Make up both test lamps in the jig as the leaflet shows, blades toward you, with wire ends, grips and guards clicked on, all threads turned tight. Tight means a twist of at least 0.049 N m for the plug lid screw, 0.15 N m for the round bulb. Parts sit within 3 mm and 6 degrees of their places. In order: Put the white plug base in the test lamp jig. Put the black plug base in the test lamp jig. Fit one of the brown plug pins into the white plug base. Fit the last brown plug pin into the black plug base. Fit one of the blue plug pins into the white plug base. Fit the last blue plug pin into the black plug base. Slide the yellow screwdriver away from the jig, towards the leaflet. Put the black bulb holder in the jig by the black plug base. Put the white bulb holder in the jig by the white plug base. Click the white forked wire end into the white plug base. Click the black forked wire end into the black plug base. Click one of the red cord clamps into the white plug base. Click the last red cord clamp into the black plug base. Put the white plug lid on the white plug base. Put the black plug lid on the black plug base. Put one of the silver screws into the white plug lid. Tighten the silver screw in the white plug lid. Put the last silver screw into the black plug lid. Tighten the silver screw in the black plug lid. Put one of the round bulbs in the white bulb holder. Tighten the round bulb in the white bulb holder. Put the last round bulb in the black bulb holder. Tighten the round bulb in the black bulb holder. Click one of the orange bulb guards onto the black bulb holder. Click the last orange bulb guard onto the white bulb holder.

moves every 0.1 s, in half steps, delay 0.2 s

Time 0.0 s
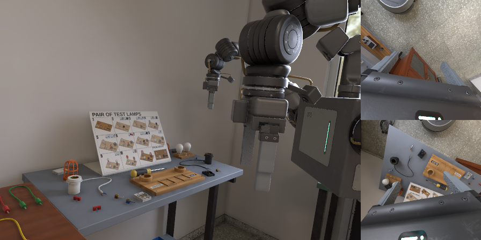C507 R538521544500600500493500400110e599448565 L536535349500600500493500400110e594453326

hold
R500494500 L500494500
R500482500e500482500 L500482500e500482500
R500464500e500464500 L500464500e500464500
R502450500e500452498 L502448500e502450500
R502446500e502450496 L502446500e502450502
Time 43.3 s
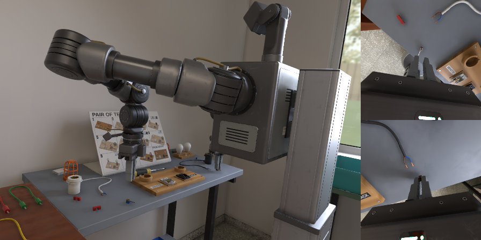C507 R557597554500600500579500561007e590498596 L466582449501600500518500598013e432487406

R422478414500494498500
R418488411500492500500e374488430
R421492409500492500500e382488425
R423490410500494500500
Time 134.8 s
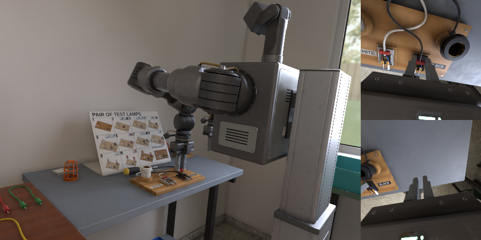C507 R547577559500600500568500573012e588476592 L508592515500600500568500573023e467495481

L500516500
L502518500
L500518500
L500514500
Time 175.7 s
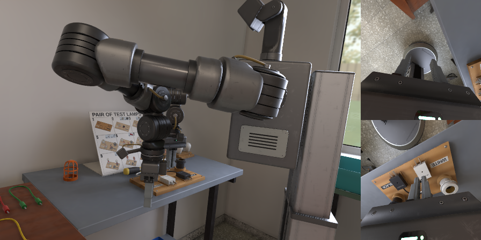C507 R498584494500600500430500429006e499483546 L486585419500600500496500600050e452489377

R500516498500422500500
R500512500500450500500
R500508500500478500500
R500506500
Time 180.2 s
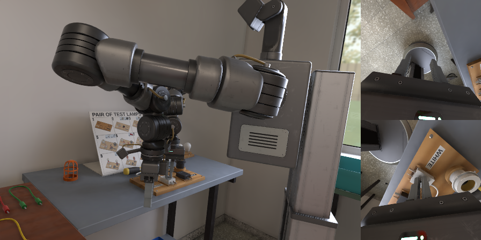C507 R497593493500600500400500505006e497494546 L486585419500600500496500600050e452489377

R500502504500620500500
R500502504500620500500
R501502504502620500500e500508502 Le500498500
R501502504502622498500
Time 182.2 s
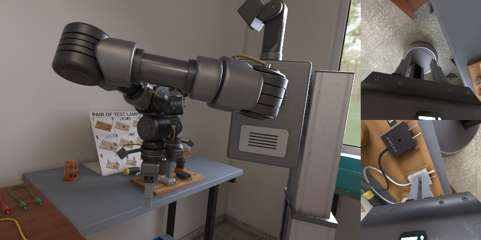C507 R498593494500600500541500409006e498498548 L486585419500600500496500600050e452489377

hold
hold
R500500500500500500500
hold
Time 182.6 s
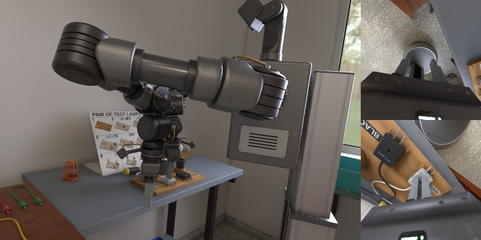C507 R498593494500600500529500404006e498499549 L486585419500600500496500600050e452489377

hold
R500502500500500500510
R500502500500500500507
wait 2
R500500502500476500500
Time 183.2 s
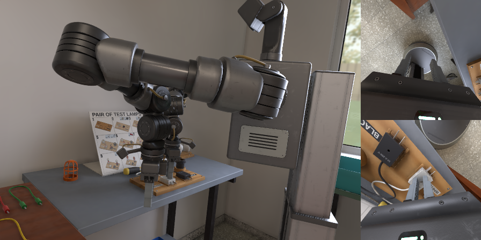C507 R498593494500600500529500404016e498499548 L486585419500600500496500600050e452489377

R500498502500432500500
R500498502500396500500e500490502
R498500502500384500500
R496500501500382500500e499484496
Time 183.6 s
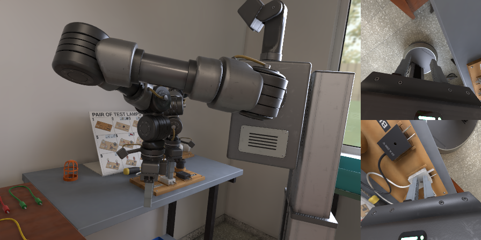C507 R498593494500600500564500423013e498498548 L486585419500600500496500600050e452489377

R496500501500382500500
R496498500500380500500
R498500500500380500500
R498500500500382500500e499488496
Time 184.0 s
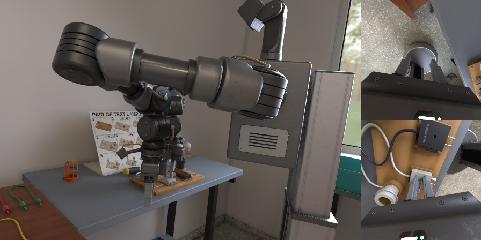C507 R497593494500600500599500484013e498496548 L486585419500600500496500600050e452489377

R496500500500382500500
R496500498500382500500e497484492
R498500498500380500500
R498500498500382500500
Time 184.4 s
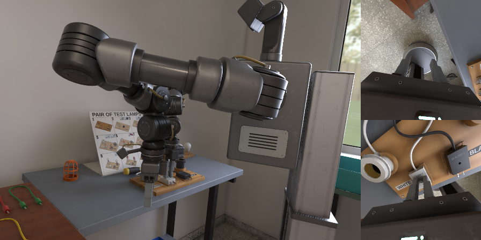C507 R496593494500600500572500569013e498493546 L486585419500600500496500600050e452489377

R498500498500384500500e497488490
R498500498500382500500
R499498496498380500500
R500500498500380500500e497484490
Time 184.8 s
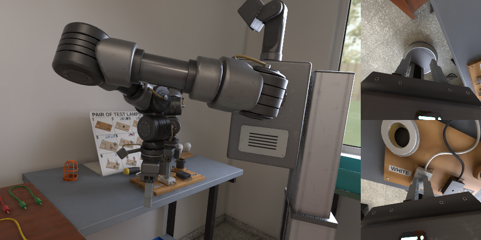C507 R496593494500600500509500600013e497492545 L486585419500600500496500600050e452489377

R502500498500382502500
R502500498500382502500
R502500498500382500500
R502500498500380500500e499484492
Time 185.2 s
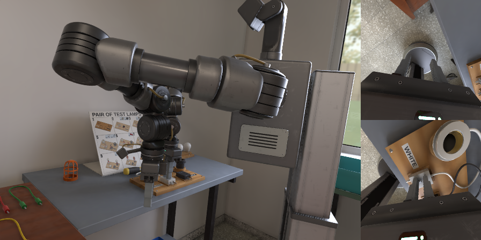C507 R496593493500600500432500574013e497489543 L486585419500600500496500600050e452489377

R502498498500380500500
R502498498500382500500
R504498500500382500500
R504500500500380498500e499486492
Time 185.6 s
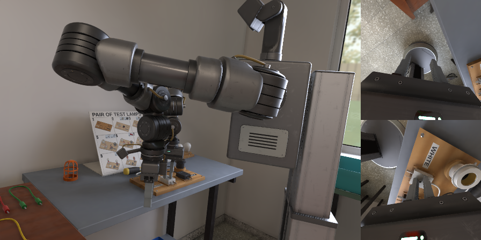C507 R496593493499600500400499501013e497486541 L486585419500600500496500600050e452489377

R504500502500382500500
R502500502500382500500
R502500502500382500500e501486494
R502500502500408500500
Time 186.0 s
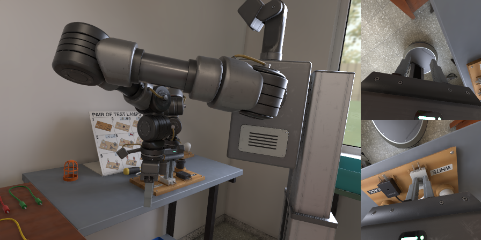C507 R497593493500600500432500427013e496484540 L486585419500600500496500600050e452489377

R502500500500450500500
hold
hold
hold
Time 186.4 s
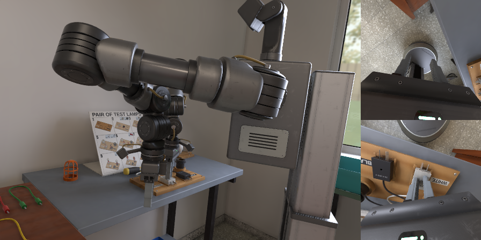C507 R497593493500600500479500402013e497482539 L486585419500600500496500600050e452489377

R500500500500500500487
hold
hold
hold
hold
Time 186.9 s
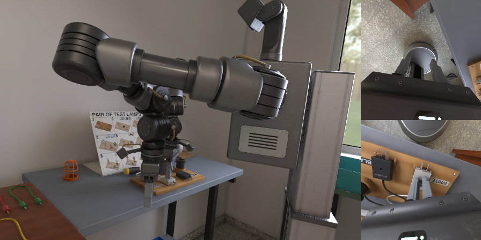C507 R497593493500600500479500402006e497482539 L486585419500600500496500600050e452489377

hold
R500500500500528500500
R500500502500574500500
R498500502500610500500e501508510
R498500500500624500500
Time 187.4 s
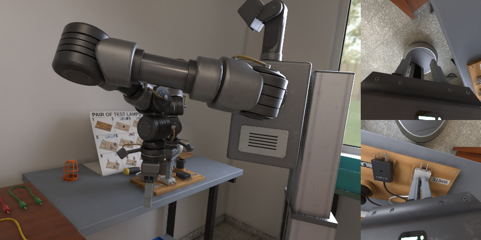C507 R497593493500600500466500406006e497482539 L486585419500600500496500600050e452489377

R498500502500628500500
R500500502500628500500e501512508
R500500502500628500500
R500500502500628500500
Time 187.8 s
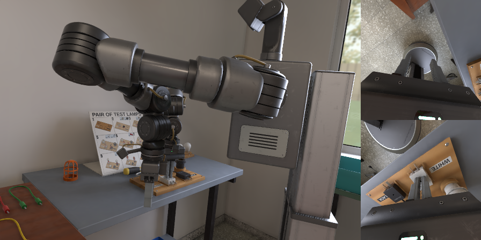C507 R497593493500600500407500464006e497485541 L486585419500600500496500600050e452489377

R500500504502628500500
R500500504502626500500e500508502
R500500504502626500500
R500500504500628500500
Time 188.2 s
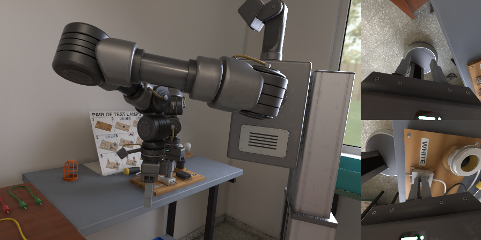C507 R497593494500600500413500549006e497487543 L486585419500600500496500600050e452489377

R501500504500628500500
R501500504502628500500e501512506
R502500502502628500500
R504500502502628500500e500506502
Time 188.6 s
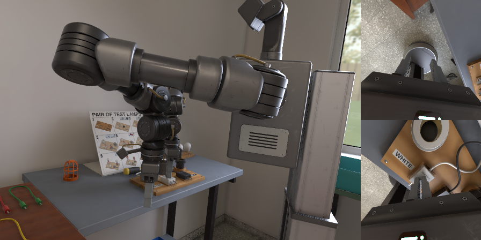C507 R497593494500600499494501600006e498491546 L486585419500600500496500600050e452489377

R504500502502626500500
R504500500500626498500
R504500500500628498500
R502500500500626498500e500506500
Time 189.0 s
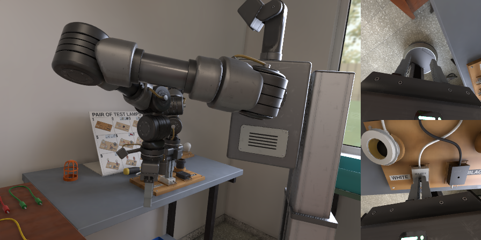C507 R497593494500600500566501575006e498492546 L486585419500600500496500600050e452489377

R502500500502628498500
R502500498502628498500
R502500498500630500500
R502500498500628500500e501512506
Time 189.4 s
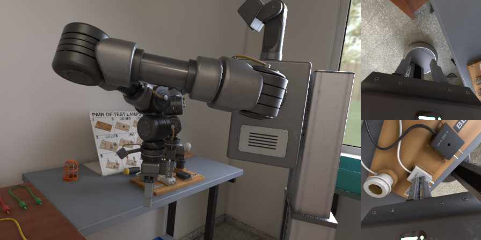C507 R497593494500600500600500497006e498494547 L486585419500600500496500600050e452489377

R500500500500628500500
R500500498500628500500
R500500498500602500500e500504500
R500498500500554500500
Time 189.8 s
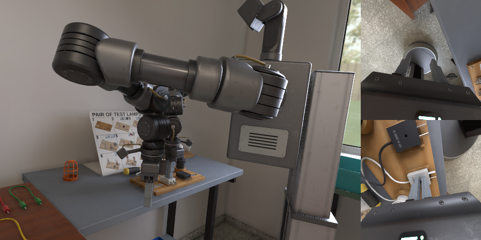C507 R497593494500600500561500421006e498497548 L486585419500600500496500600050e452489377

hold
R500500500500502500500
hold
R500500500500500500510
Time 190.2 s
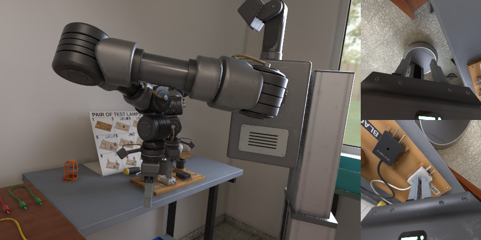C507 R497593493500600500530500405006e498497548 L486585419500600500496500600050e452489377

R500498500500500500507
hold
hold
R502500500500492500500
R502500500500450500500
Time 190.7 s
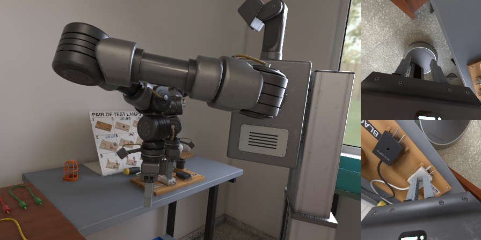C507 R497593493500600500530500405013e498497548 L486585419500600500496500600050e452489377

R502500502500406500500
R500500502500378500500
R500500502500374500500e499488494
R500500502500374500500
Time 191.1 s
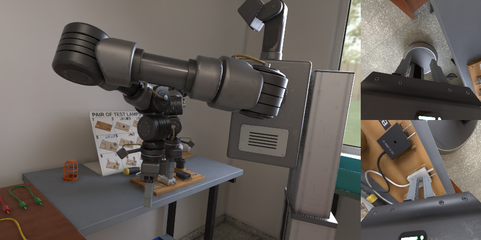C507 R497593494500600500559500419013e498497548 L486585419500600500496500600050e452489377

R502500502500374500500
R502500502500374500500e499486494
R500500502500372500500
R500500502500372500500
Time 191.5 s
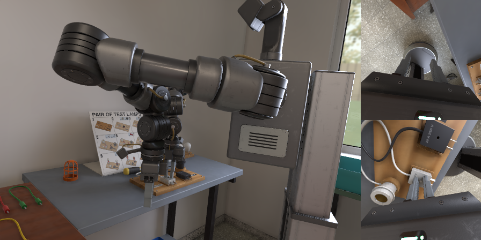C507 R497593494500600500600500493013e498495547 L486585419500600500496500600050e452489377

R500500502500372500500
R498500502500374500500e499486494
R498500502500374500500
R498500502500372500500
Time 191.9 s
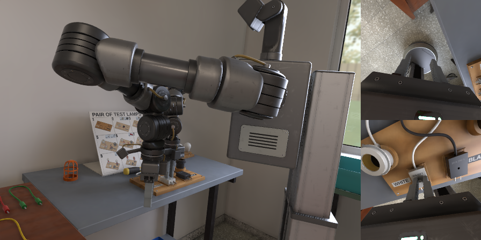C507 R497593494500600500568500573013e498493546 L486585419500600500496500600050e452489377

R500500500500372500500e499486494
R500500500500372500500
R500500500500372500500
R500500500500372500500e499486494
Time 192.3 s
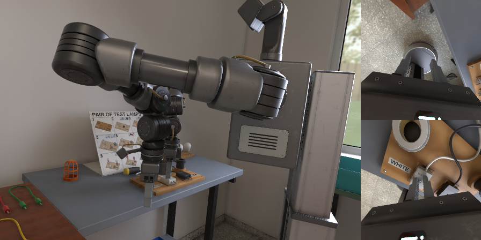C507 R497593494500600500488500599013e497490545 L486585419500600500496500600050e452489377

R500500500500372500500
R500500500500372500500
R500500498500372500500e499486492
R500500498500372500500
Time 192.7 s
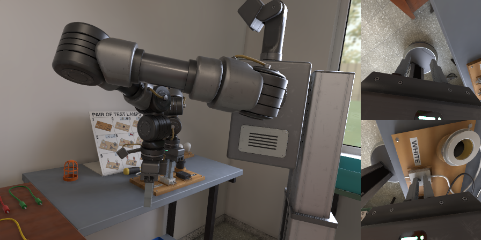C507 R497593494500600500410500543013e497487543 L486585419500600500496500600050e452489377

R500500498500372500500
R500498498500374500500e499484492
R500498500500372500500
R502500500500372500500
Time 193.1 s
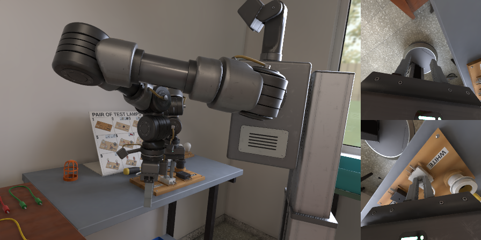C507 R497593494500600500409500458013e497484541 L486585419500600500496500600050e452489377

R502502498500382500500e498488486
R502500500500420500500
hold
hold
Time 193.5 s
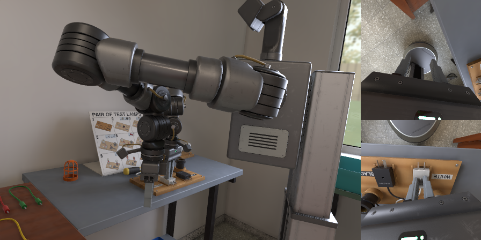C507 R497593494500600500464500407013e497482540 L486585419500600500496500600050e452489377

hold
R500500500500500500487
hold
hold
hold
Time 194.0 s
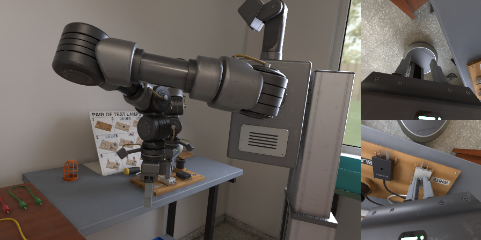C507 R497593494500600500477500403013e497481539 L486585419500600500496500600050e452489377

hold
hold
R500500500500526500500
R500500500500574500500
R500500502500612500500
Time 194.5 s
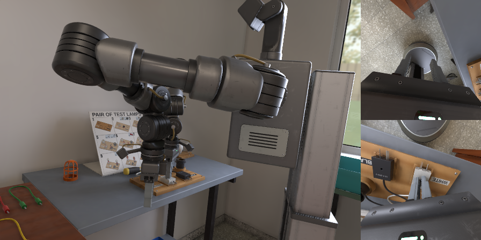C507 R497593494500600500477500403006e497482539 L486585419500600500496500600050e452489377

R500500502500626500500
R500500502500626500500e501510506
R500500502500628500500
R500500502502628500500
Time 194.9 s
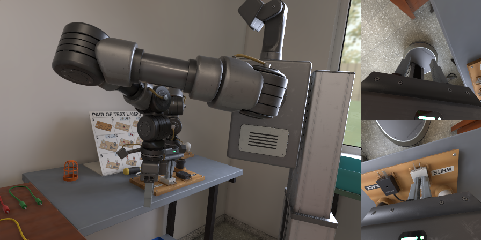C507 R497593494500600500423500436006e497484541 L486585419500600500496500600050e452489377

R502500502502628500500
R502500500500626500500e500510502
R502500500500628500500
R500500500500628500500
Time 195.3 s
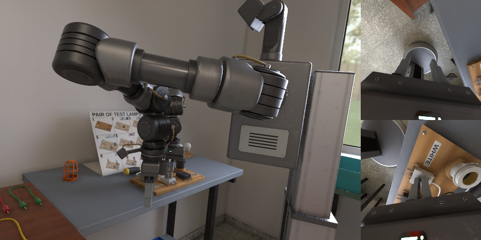C507 R497593494500600500402500519006e497487542 L486585419500600500496500600050e452489377

R500500500502630500500
R500500500502628500500e500510502
R500500500502626500500
R500498500500628500500
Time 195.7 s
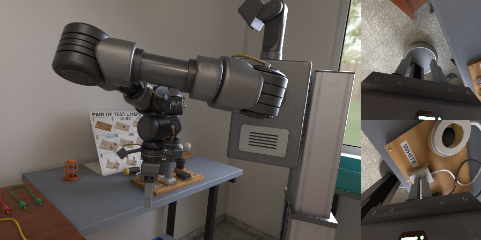C507 R497593494500600500453500588006e497489544 L486585419500600500496500600050e452489377

R502498500500630500500e501512504
R502500502500628500500
R500500500502626500500
R500500500502626498500e500508504
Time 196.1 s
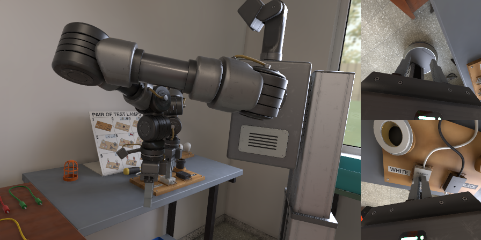C507 R497593494500600500539500592006e498492545 L486585419500600500496500600050e452489377

R500500500500626498500
R500500502500626500500
R502500502500626500500e502510502
R502500502502626500500
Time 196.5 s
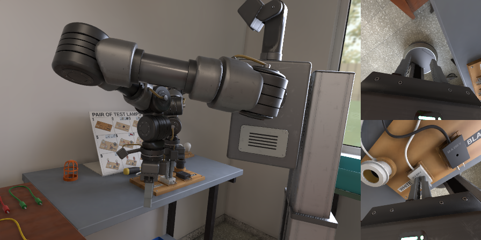C507 R497593493501600500596500528006e498494546 L486585419500600500496500600050e452489377

R500500500500628500500
R500500500500628498500
R500500502500630500500e501510504 Le500500498
R500500502500602500500
